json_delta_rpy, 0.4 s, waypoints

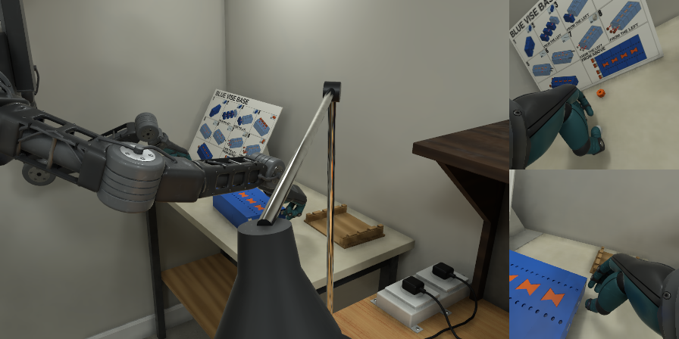R 692 -140 55, -7 37 -93, 99 17 0, 20, tips 14 29 125, 24 64 125, 6 64 125, -10 40 66. L 493 314 25, 3 -3 -100, -83 -56 -1, 14, tips 18 -26 106, 18 -67 108, 6 -43 74, -10 -40 66. Base. Camera 271 -1178 595, 29 89 -34, 95 -31 0

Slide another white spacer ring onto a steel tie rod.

{"right": {"position": {"x": -0.9, "y": 3.5, "z": 0.0}, "rotation": {"roll": -0.1, "pitch": -0.1, "yaw": -0.1}, "thumb": {"thumb_x": 0.1, "thumb_y": -0.8, "thumb_z": 0.1}, "index": {"index_x": 0.1, "index_y": 0.2, "index_z": 0.1}, "middle": {"middle_x": 0.0, "middle_y": 0.7, "middle_z": 0.0}, "ring": {"ring_x": 0.0, "ring_y": 0.0, "ring_z": -0.5}}, "left": {"position": {"x": -4.0, "y": 6.0, "z": -10.0}, "rotation": {"roll": 2.2, "pitch": 1.8, "yaw": 0.8}, "thumb": {"thumb_x": -0.1, "thumb_y": -0.3, "thumb_z": 0.0}, "index": {"index_x": 0.0, "index_y": -0.1, "index_z": 0.0}, "middle": {"middle_x": 0.0, "middle_y": 0.0, "middle_z": 0.1}, "ring": {"ring_x": 0.0, "ring_y": 0.0, "ring_z": 0.1}}, "base": {"forward": 0.0, "left": 0.1, "turn_left": 0.0}}
